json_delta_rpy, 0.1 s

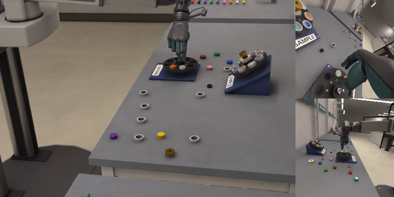R 727 -55 95, 0 0 -100, -5 -100 0, 32, tips 15 24 122, 24 71 123, 6 71 123, -9 31 75, -18 31 66. Base. Camera 1008 -1847 831, -21 87 -45, 98 20 -7

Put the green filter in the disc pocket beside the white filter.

{"arm": {"position": {"x": 9.7, "y": 21.6, "z": 9.0}, "rotation": {"roll": 0.0, "pitch": 0.0, "yaw": 2.4}, "grip": 0.35, "ring": {"ring_x": 0.2, "ring_y": -0.1, "ring_z": 1.0}, "little": {"little_x": -0.1, "little_y": 0.1, "little_z": 1.5}}}
